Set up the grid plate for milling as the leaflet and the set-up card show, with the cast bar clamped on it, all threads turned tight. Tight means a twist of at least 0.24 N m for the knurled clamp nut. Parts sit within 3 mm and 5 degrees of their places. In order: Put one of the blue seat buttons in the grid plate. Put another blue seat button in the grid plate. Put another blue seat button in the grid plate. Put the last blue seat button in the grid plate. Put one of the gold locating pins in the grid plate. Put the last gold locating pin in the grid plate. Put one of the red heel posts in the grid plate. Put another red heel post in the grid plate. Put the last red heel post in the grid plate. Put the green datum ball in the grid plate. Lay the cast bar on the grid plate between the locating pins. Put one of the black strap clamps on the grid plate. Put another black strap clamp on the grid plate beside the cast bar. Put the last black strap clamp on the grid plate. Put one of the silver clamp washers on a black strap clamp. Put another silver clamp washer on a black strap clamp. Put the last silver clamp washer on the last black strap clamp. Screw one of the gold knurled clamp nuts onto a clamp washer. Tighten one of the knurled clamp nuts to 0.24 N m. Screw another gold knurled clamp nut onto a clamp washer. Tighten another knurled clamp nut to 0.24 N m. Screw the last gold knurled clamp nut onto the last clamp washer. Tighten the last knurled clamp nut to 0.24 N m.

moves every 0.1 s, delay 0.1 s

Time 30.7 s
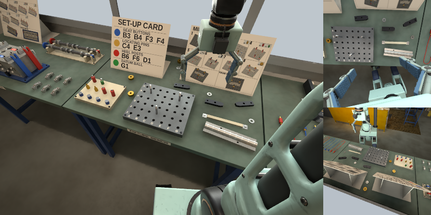C551 R537587351500600499600500495138e536500266

hold
B500501499
B501504497
B501509495
B502514492
B503518489
B504522486
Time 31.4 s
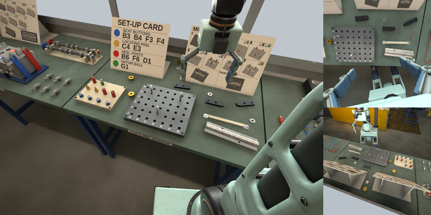C551 R537587351500600499600500495138e535500266

B504526484
B505529483
B505532481
B506534479
B506536478
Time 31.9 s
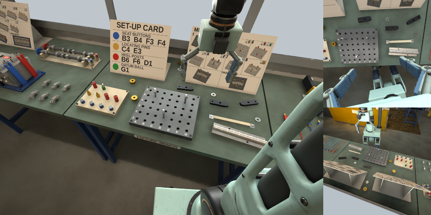C551 R537588351500600499600500495138e534500266

B506537477
B506538477
B507538477
B507537477
B506536477
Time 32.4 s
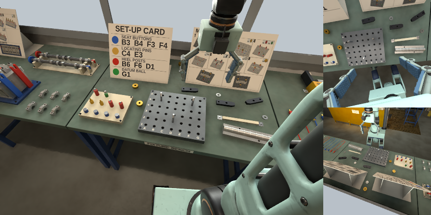C551 R537587351500600499600500495138e534500266

B505534479
B505533480
B505530482
B505527483
B504524485
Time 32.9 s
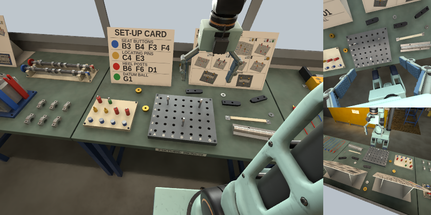C551 R537587351500600499600500495138e535500266

B503520488
B502516490
B502511493
B501507496
hold
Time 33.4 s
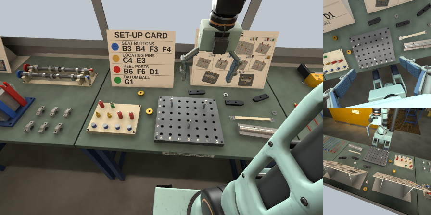C551 R537587351500600499600500495138e536500266

hold
hold
hold
hold
R496494499500500500460
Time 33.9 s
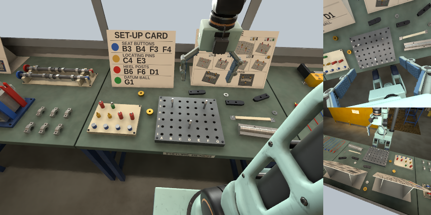C551 R537587351500600499600500495138e536500266

R490489498500500500460
R476489496500500500460
R462492495500500500460
R452496494500500500460
R449499493500500500460
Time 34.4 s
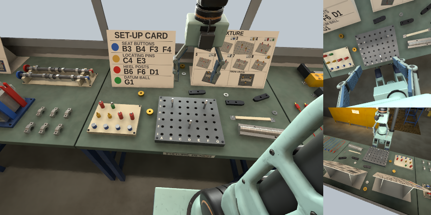C551 R522583349500600500600500495092e535499263

R447500492500500501460
R447500492500500501460
R448502492500500501469
R447506492
R449511493
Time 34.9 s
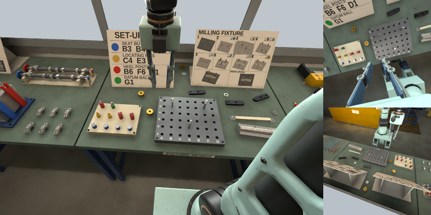C551 R494584345501600500600499495032e532500266

R452518493
R457527494
R462535495
R470541496
R476546496
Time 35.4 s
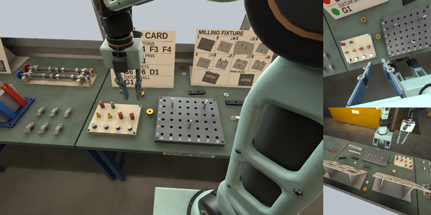C551 R472600341501600499600499495032e524502276

R481549497
R486550499501501501500
R491550499
R494548499
R497543500
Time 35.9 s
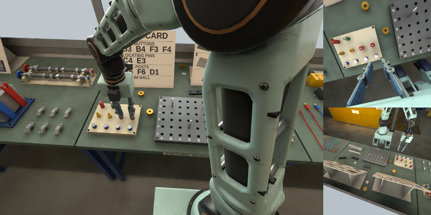C551 R465627340500600500600500494032e515507288

R499535501
R500525500
R500515500
R500507500
hold
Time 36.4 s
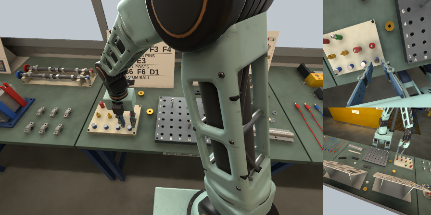C551 R464639340500600500600500494032e511511293

hold
hold
R500508501
R501515503
R501517502
R501514501500500500495
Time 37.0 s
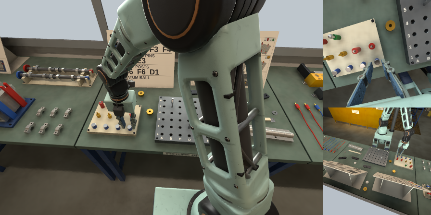C551 R464643341500600500600500494032e509512296

R500509500
R500504500
R500501500
hold
R500500500500500500486
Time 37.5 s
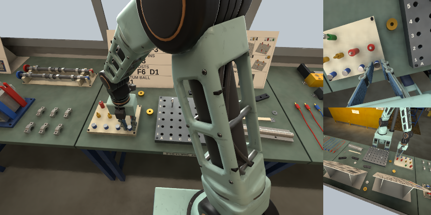C551 R464646341500600500600500494027e508514297

hold
hold
hold
R500499500
R500493500
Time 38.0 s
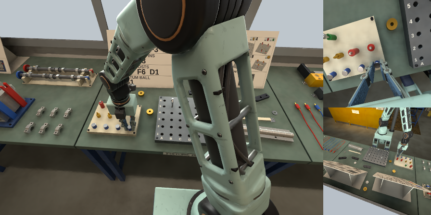C551 R464646341500600500600500494019e508513297

R501486500500500500490
R504478501
R510474503
R523478506
R535486508
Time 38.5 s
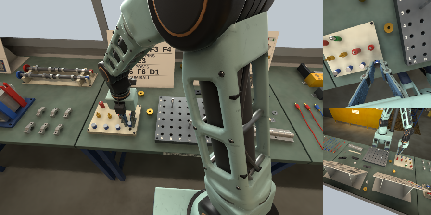C551 R468636342500600500600500494019e515509291

R543493511
R547498512
R549500512
R549500512
R547500512500500499500
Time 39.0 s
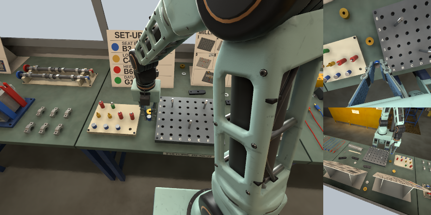C551 R492634348499600500600501494019e525506289

R545502511
R536506509
R527510507
R516512504
R506511501
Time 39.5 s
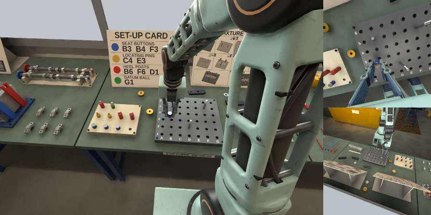C551 R511637353500600500600500494019e529507292

R501506500
hold
hold
R500500500
R500502500
R499504499
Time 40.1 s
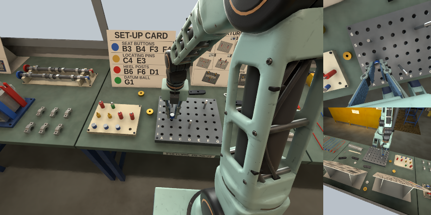C551 R512639353500600500600500494019e529507293

R499505499
R499506500
R500506500
R500505500
R500505500
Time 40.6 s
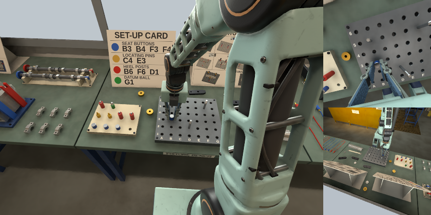C551 R512642353500600500600500494019e528508295

R500506500
R500506500
R500504500
R500502500
hold
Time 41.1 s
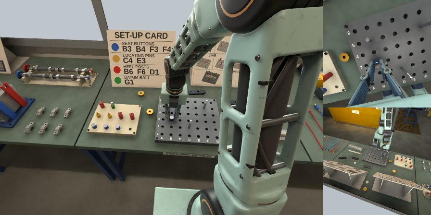C551 R512645353500600500600500494019e528509297

hold
R500502500500500500510
R500500500500500500508
R500493500
R500483499
R495474499
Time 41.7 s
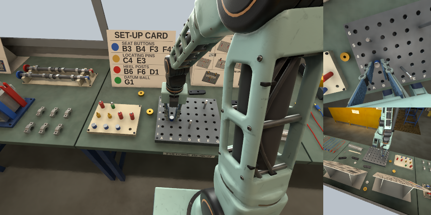C551 R512641353500600500600500494027e529508294

R486469499
R471473497
R458482495
R450491495
R447497495
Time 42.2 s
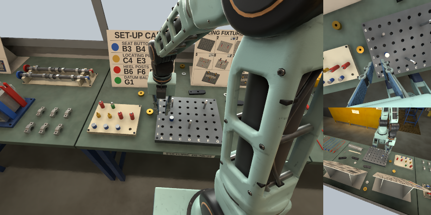C551 R495630351500600500600500494027e525506288

R445500495
R445501494500500500505
R445501494
R445500494
R445500494
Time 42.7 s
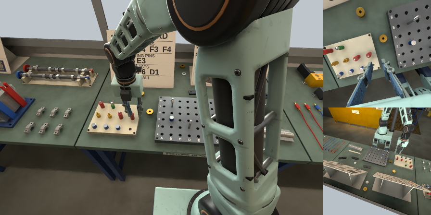C551 R466630348501600500600499494032e513510293

R446500494
R446500494
R445501494
R446503494
R450506495500500501500
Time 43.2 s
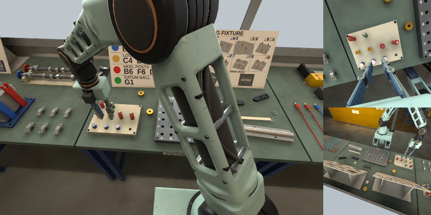C551 R436630344501600500600499494032e498519298

R461513496
R474519498
R486519499
R495515500
R500508500
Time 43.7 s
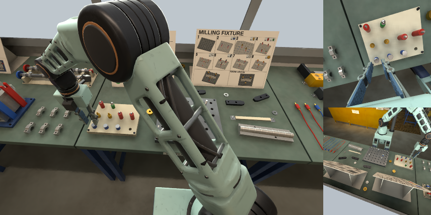C551 R423638343501600500600499494032e488527301

hold
hold
hold
R500507502
R499514503500499501500
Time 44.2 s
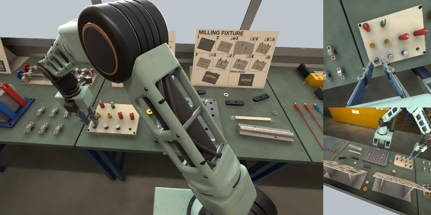C551 R423640343500600500600500494032e488527302

R499517502
R500514500500500501495
R500509500
R500504500
hold
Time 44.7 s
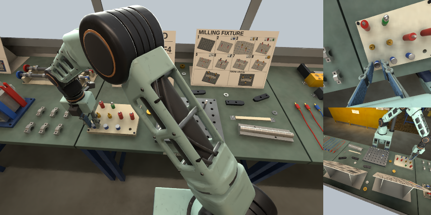C551 R423646344499600500600501494027e487530303

hold
hold
R500500500500500500486
hold
hold
hold
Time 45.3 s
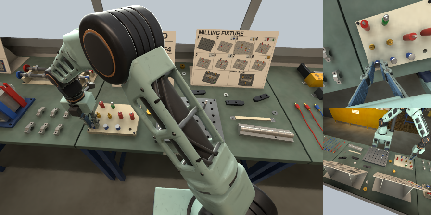C551 R423646344499600500600501494019e487530303

hold
hold
R500496500500500500490
R500489500
R502478501
R506468501
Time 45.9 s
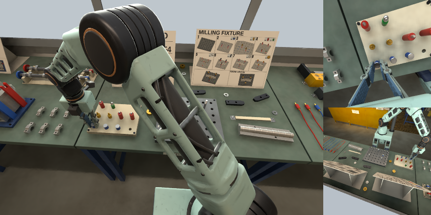C551 R423643344499600500600501494019e488527302

R516464503
R529467506
R540474509
R547483510499500499500
R550492511
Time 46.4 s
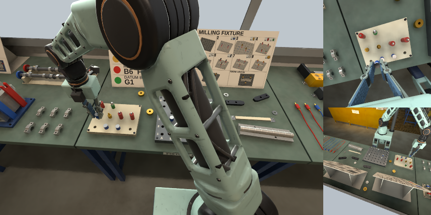C551 R437627347498600500600502494019e502516297

R552497512
R551499511
R551500510
R551500511
R551500511
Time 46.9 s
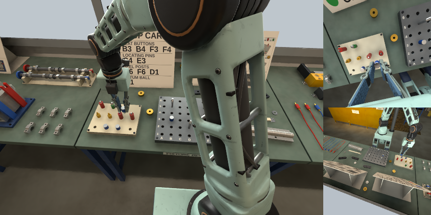C551 R465625353499600500600501494019e515510294

R552500511
R550500511
R551501511
R552502511
R550507511
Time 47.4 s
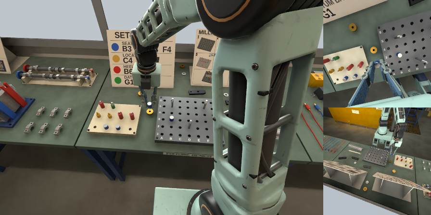C551 R493626359499600499600501495019e525507292

R546514510
R536521507
R523525505
R513525503501500499500
R505519501
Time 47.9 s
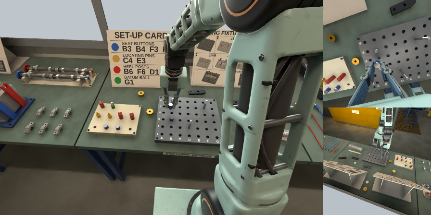C551 R512636363499600499600501494019e529510299

R501511500
hold
hold
hold
hold
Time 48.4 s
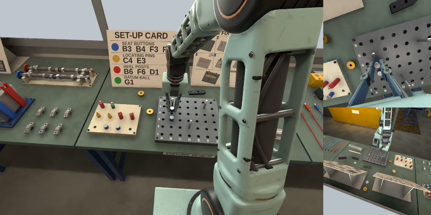C551 R512640363499600500600501495019e529511300

R500501499
R500503499
R500505499
R500505499
R500505500
R500505500
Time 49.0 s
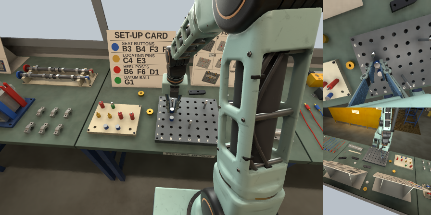C551 R512642363499600500600501494019e528511301

R500505500
R500505500
R500504500
R500504500
hold
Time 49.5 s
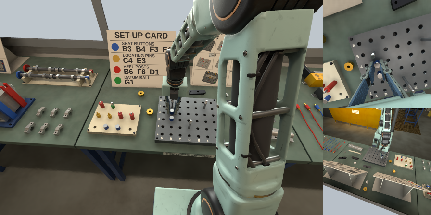C551 R512644363499600500600501494019e528512303

hold
R500502500500500500510
R500500500500500500508
R500493500
R499483499
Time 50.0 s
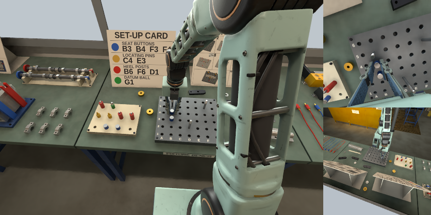C551 R512644363499600500600501495029e528512302

R494473498
R486469497
R472473493
R459482489
R450492487
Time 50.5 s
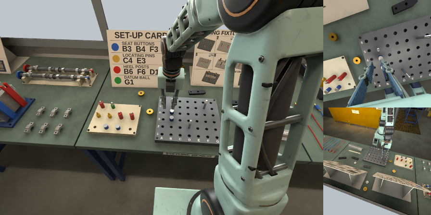C551 R504631361499600500600501494027e526508293

R447498486
R446500486
R446500486500500500505
R447500486
R447500485
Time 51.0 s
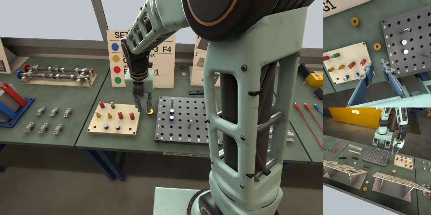C551 R475630353500600500600500494030e516510294

R446500485
R447501486
R447503486
R452506487
R461513490
